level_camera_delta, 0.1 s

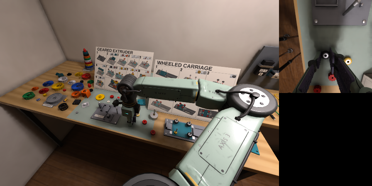R -45 503 345, 0 100 0, 27 0 96, 23. Base. Camera 522, 0 65 76, 100 0 0

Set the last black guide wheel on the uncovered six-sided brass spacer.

R500500500500500500493 B500500500
